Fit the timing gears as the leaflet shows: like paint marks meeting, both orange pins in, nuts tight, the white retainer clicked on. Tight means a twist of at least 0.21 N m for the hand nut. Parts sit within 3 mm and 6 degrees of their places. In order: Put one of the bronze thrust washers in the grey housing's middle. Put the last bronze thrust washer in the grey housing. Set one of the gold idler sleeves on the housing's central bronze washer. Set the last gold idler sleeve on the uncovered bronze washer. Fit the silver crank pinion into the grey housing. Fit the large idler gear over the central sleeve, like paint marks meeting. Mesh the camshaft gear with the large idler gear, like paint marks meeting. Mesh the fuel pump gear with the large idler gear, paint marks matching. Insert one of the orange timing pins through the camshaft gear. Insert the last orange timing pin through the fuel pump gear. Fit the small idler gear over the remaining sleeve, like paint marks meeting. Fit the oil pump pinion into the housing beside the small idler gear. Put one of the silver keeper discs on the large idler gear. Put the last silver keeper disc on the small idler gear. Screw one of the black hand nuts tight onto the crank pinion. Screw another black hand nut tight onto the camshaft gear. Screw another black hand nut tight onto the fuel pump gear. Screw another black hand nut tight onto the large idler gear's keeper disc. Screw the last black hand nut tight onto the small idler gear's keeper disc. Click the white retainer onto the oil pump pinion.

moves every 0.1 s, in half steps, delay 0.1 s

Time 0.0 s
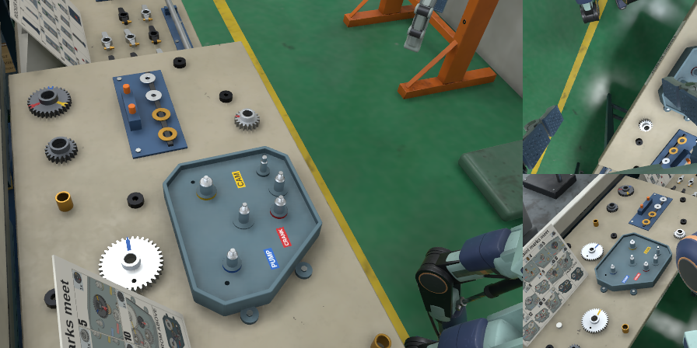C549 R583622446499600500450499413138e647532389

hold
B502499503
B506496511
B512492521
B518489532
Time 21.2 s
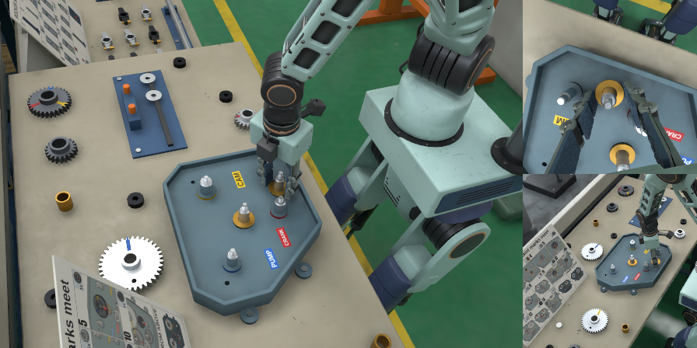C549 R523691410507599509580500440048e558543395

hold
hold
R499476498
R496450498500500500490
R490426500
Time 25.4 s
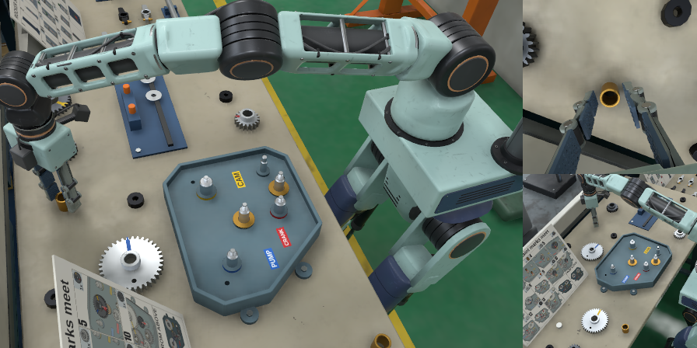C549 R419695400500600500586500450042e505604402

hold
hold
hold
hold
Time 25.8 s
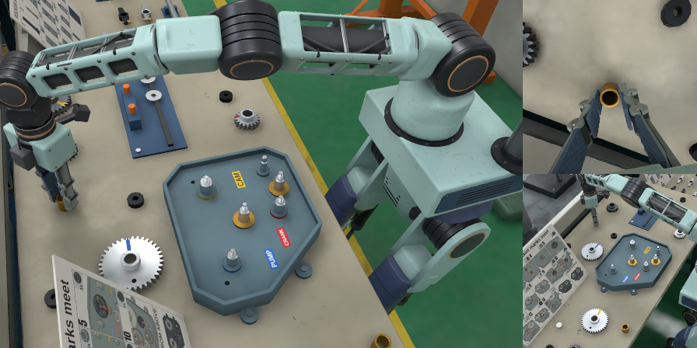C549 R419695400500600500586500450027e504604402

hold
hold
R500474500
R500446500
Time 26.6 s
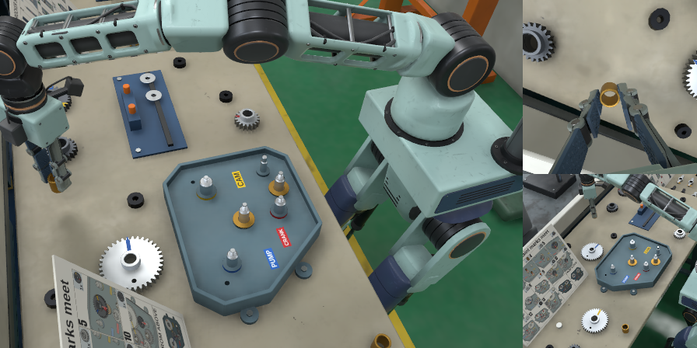C549 R419678400500600500586500450027e506597402

hold
hold
R507476500
R519456499e520458483
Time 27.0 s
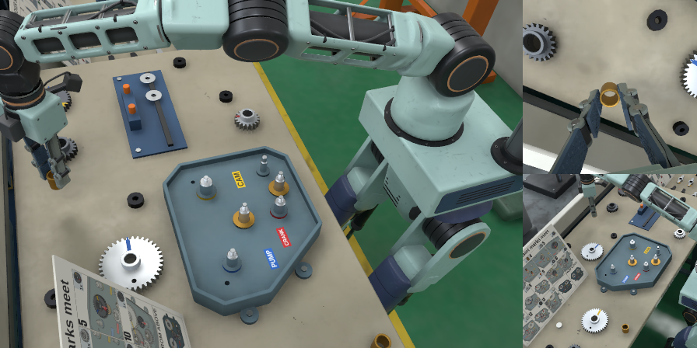C549 R419678400500600500586500450027e506597403

R545458494
R574474493
R593484491
R605492490
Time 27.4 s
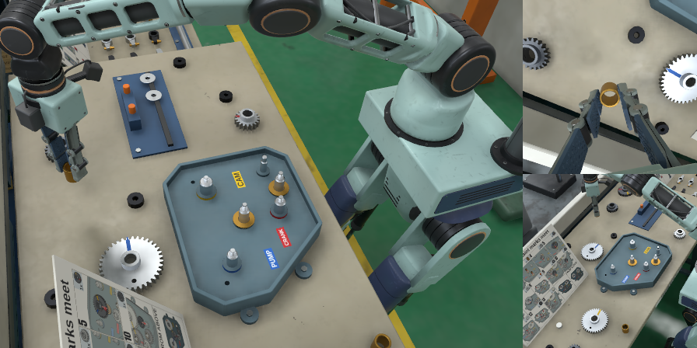C549 R431670398499600500586500450027e515581397

R609498489
R608500492e575430480
R610500491500500497500e574438486
R607500491e571444495
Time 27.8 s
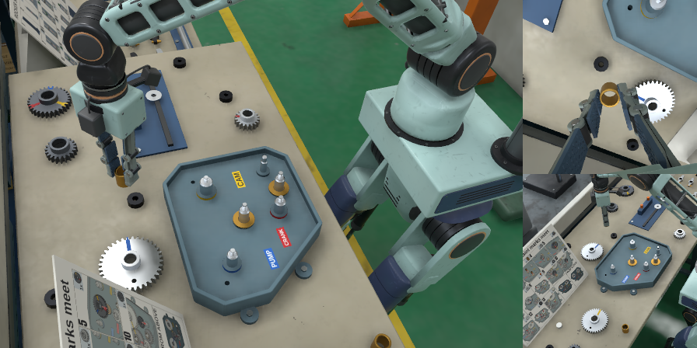C549 R455670396499600499586501450027e532562391

R607500491e571446502
R606498489e570450508
R609498489e571454512
R607498491e570458518
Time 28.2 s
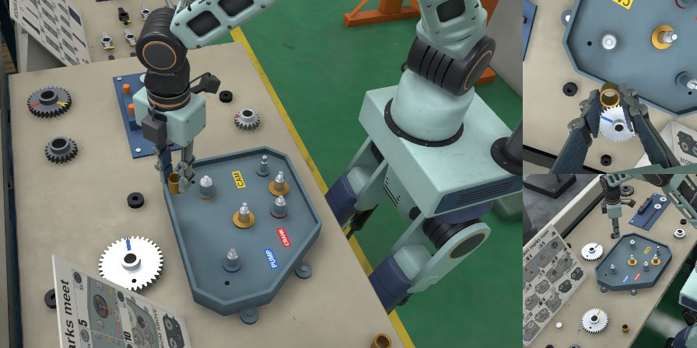C549 R478670393499600499586501450027e548550391

R607500491e569460523
R602500490500500500500e566464529
R581506492e547476523
R554516495e522490509
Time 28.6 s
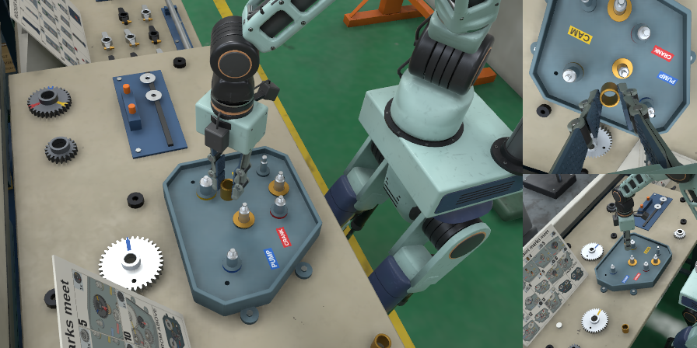C549 R501670391498600499586501450027e564541397

R528518497e504500499
hold
hold
R499510498500500497500
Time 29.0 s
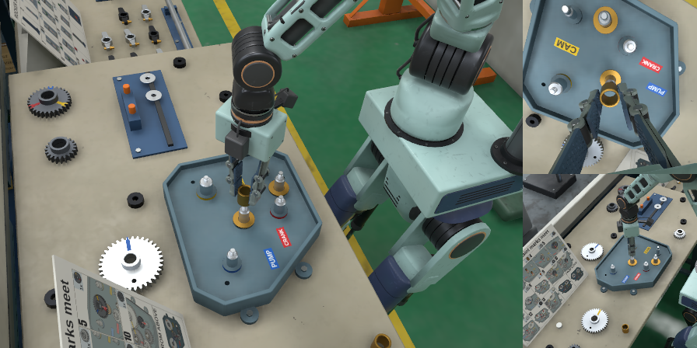C549 R506673390499600499586500450027e567539398

R500522497
R499528498502500499500
R501526502
R500522500
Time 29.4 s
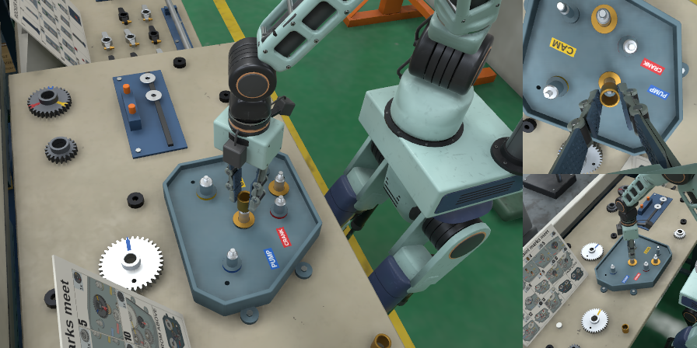C549 R506678390501600500586499450027e564541395

R500522500
R500524500
R500524500
R500522500
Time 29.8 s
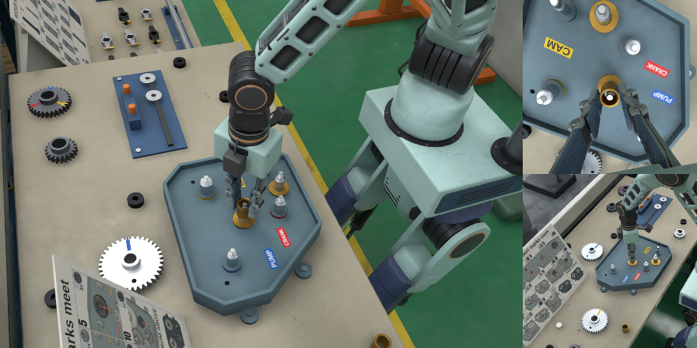C549 R506683390501600500586499450027e560543392

R500520500
R500512500
R500504500
hold
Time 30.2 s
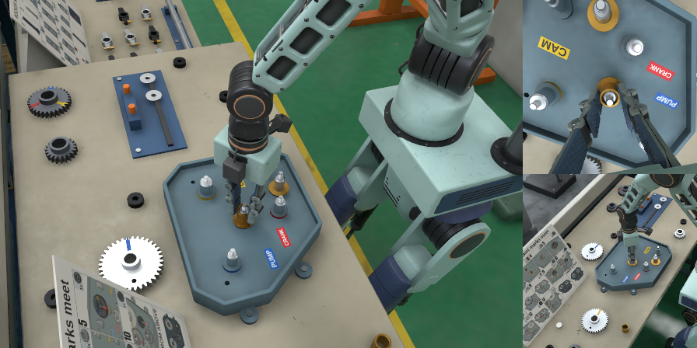C549 R506686390501600500586500450027e557545391

hold
R500500500500500500515
R500500500500500500510
hold
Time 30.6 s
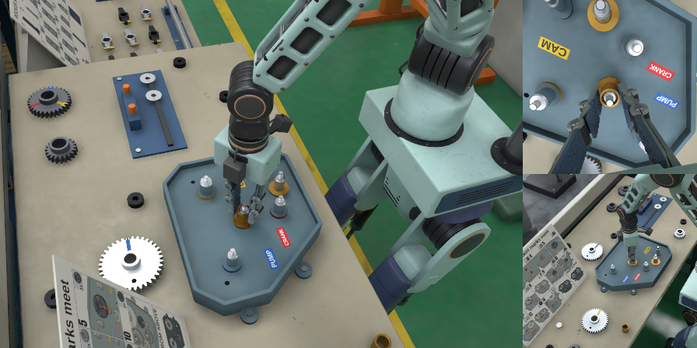C549 R506686390500600500586500450032e557545391

hold
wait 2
R500478500
R502454496500500500505
R515434484
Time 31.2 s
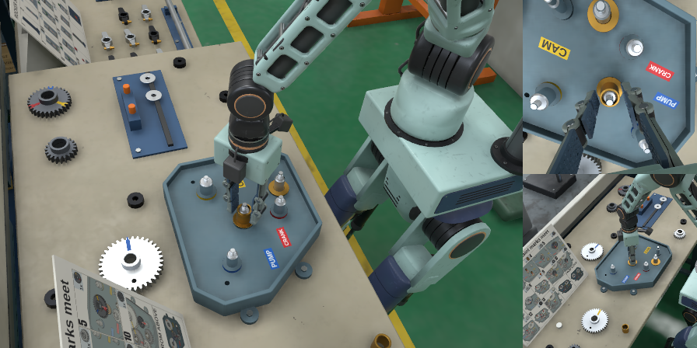C549 R506685390501600500586500450037e559544392

R532432469502500499500
R552456449504500499500
R567484433506500498500e551492495
R573500427e541498485
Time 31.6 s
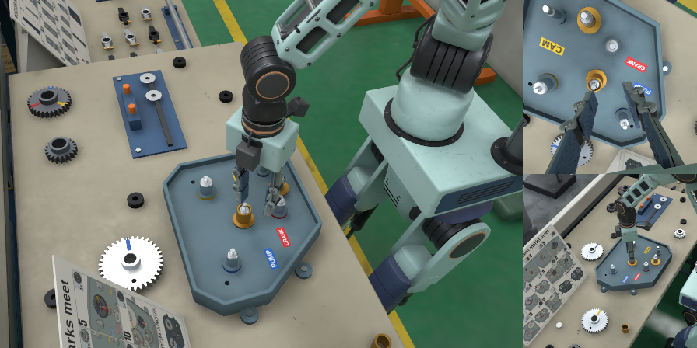C549 R513672383500600501586500450042e571538398

R574504428503500498500e535500484
R575504430502500496500
R574504428502500496500
R573504427503500498500
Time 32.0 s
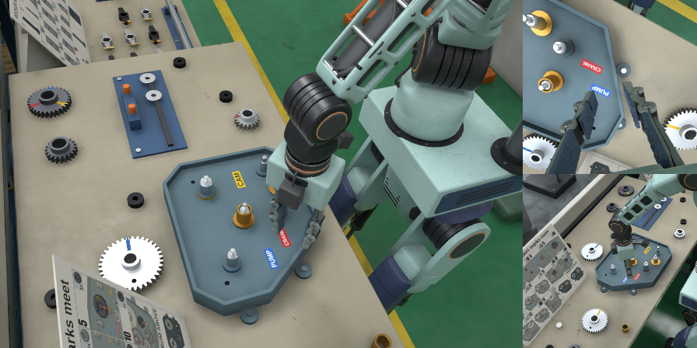C549 R529672367502600504586500450042e579538394

R574504428503500498500
R576502427502500496500
R574504428502500496500
R573506427e533516464
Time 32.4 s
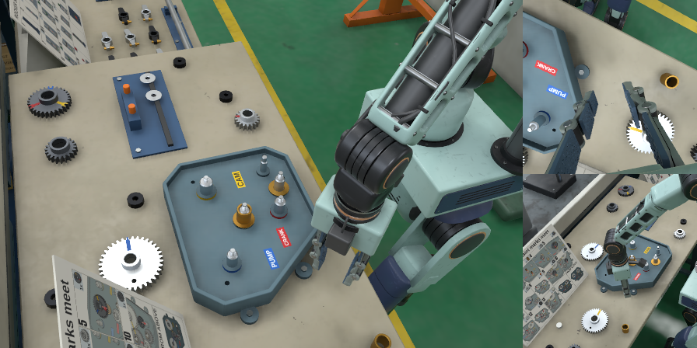C549 R545673351503600507586501450042e586540389

R572514430500500497500
R562538439503500498500
R546560454503500498500
R525560474500500497500
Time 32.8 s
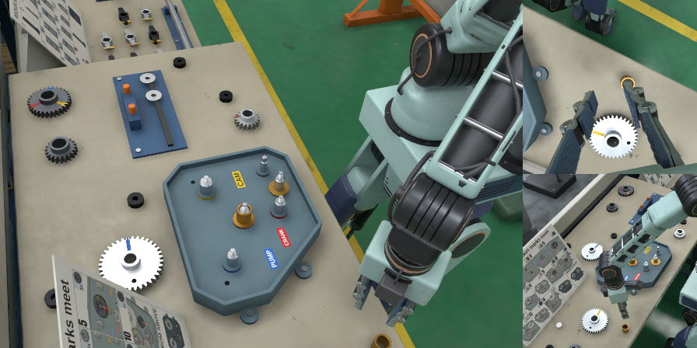C549 R560677336505599510586501450042e592545379

R510548490
R502526499
R500508500
R498500501
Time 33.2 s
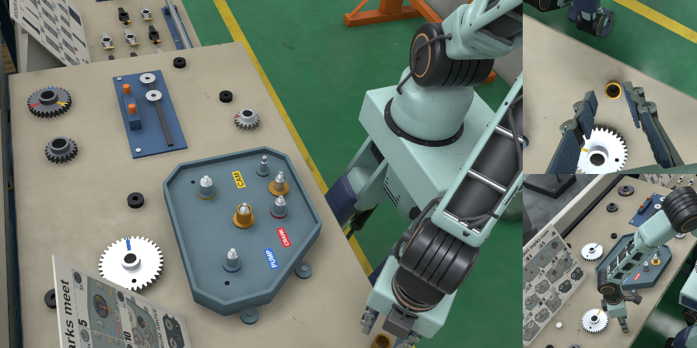C549 R564688332506599511586500450042e593551370

hold
R500502500
R503514498
R504528495
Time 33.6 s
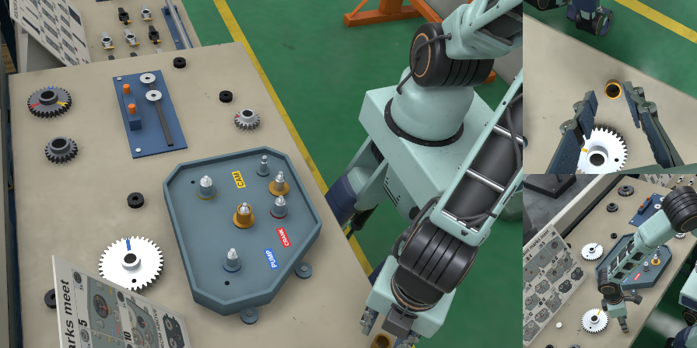C549 R564688332506599510586500450042e592551370

R502534496
R502532499
R500520500
hold
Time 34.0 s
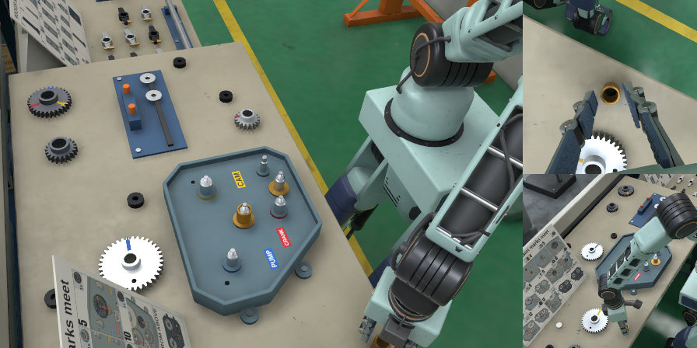C549 R565694331506599510586500450042e591554366

hold
R500500500500500500472
hold
hold
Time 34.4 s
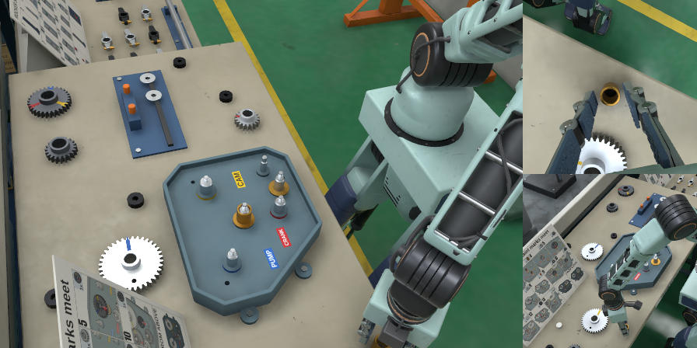C549 R565695331506599510586500450040e591555365

hold
hold
hold
hold
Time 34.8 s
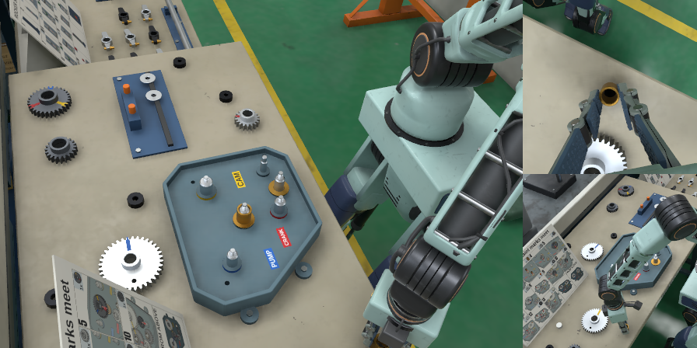C549 R565695331506599510586500450027e591555365

hold
R500472500
R500444500
R500424500e516466545
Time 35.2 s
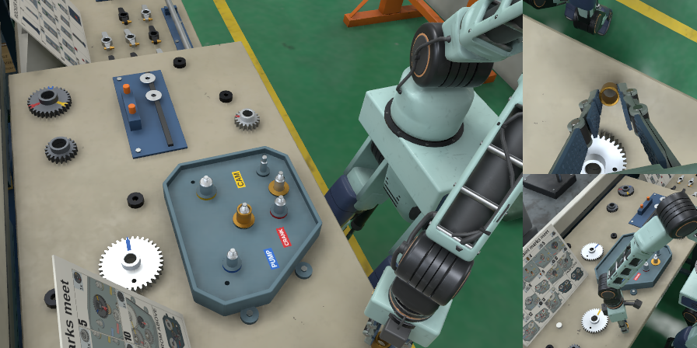C549 R565691331506599510586500450027e592554367

R500420500
R502448499
R500484500
hold
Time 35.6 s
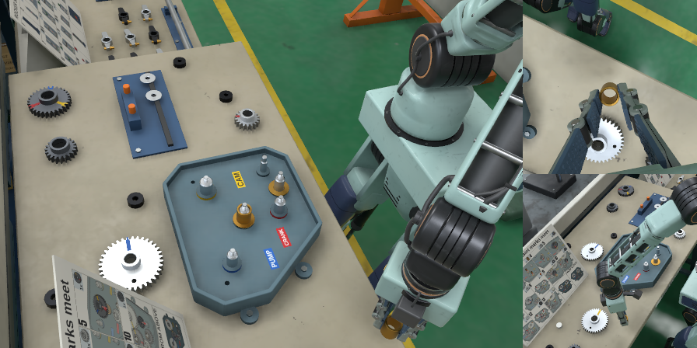C549 R565678331506599510586500450027e594546377

hold
R496478505500502500500
R489458513500504500500
R472458536500508500500
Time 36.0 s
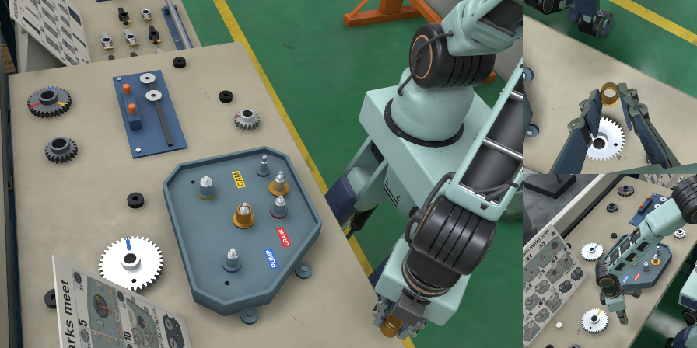C549 R564675332506599510586500449027e594546378

R452472560502512499500
R440484574502516499500
R436494579500516500500
R436500579501514502500
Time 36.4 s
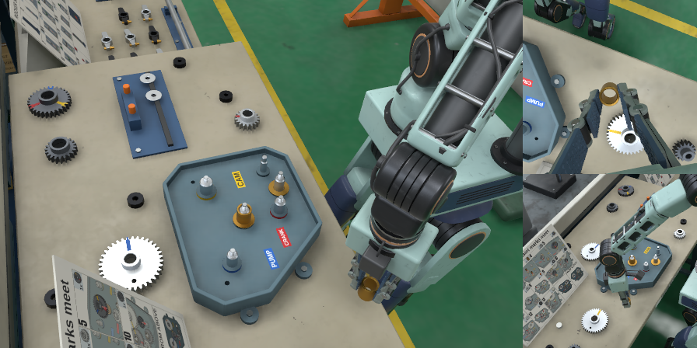C549 R554670345508599509580499441027e589540387

R436500579501514502500e481492521
R436500579501516502500
R438500578500516500500
R436500579500514500500
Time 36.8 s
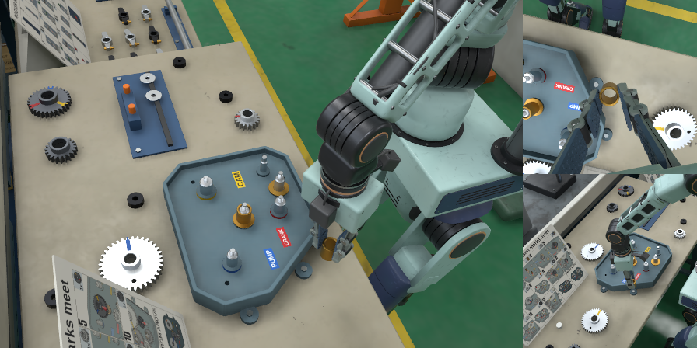C549 R540670363508599508573499432027e584538393

R435500580503514500500
R438498581503516500500
R443498581501516502500
R456500589501516502500e482498513
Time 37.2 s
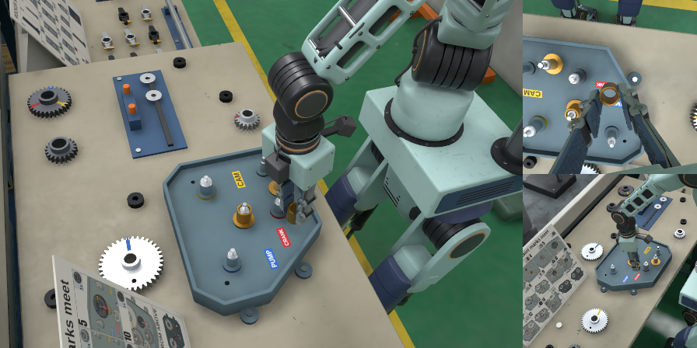C549 R526670381510599507564499423027e578537397

R474500596501514502500e488496521
R495500598501514502500
R507500594501514502500
R510512567503510500500
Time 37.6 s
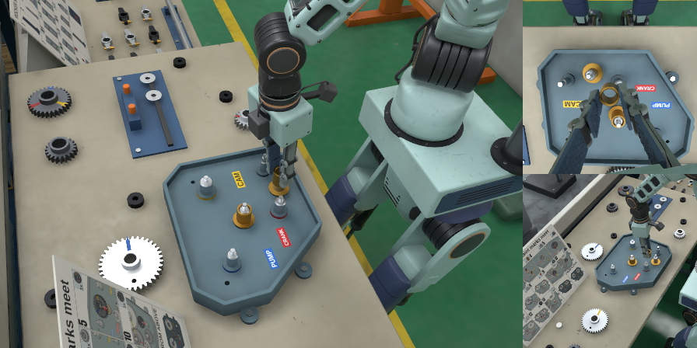C549 R522670402510599505555499417027e574536402

R506522538502506499500
R502516516
hold
hold
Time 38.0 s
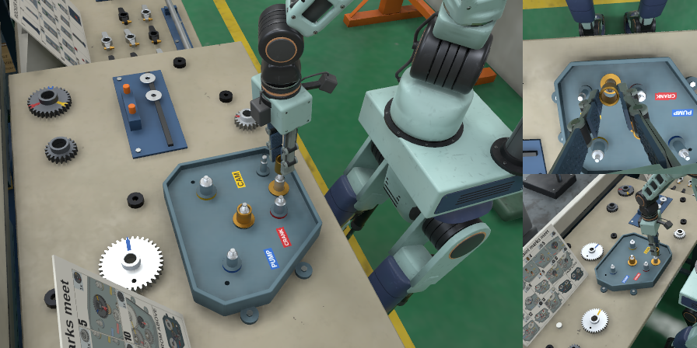C549 R523673410510599505552499415027e572536404

hold
hold
hold
R499512498
R498524497502500499500
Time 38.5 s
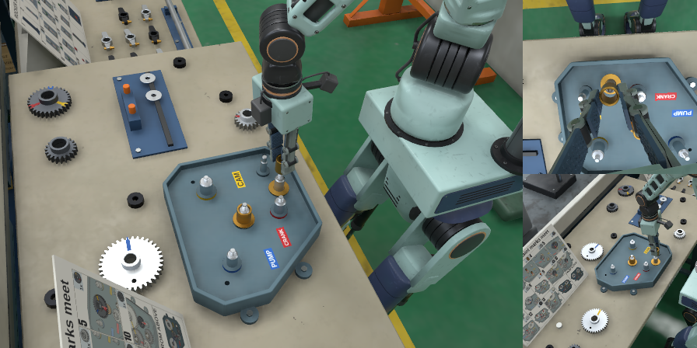C549 R523673410510599505552499415027e572536404

R499528498
R500524500
R501522502
R501524502
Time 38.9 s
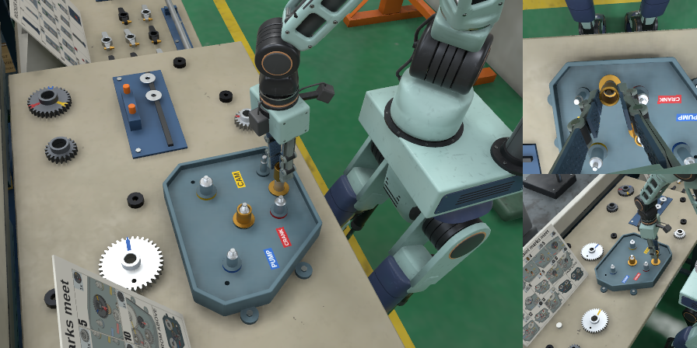C549 R523678409511599506552500415027e568539399

R498524501
R500524500
R500524500
R500520500
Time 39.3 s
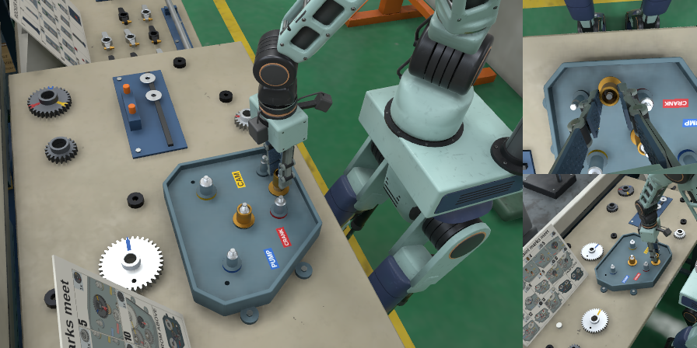C549 R523684410511599506552500415027e563541396

R500512500
hold
hold
R500502500500500500515
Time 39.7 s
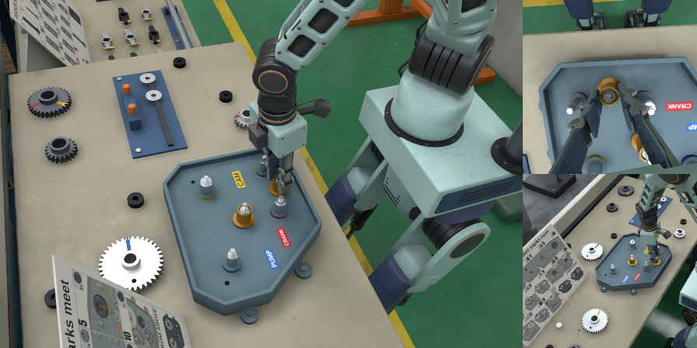C549 R523687410510599506552500415027e561543394

R500502500500500500510
hold
hold
hold
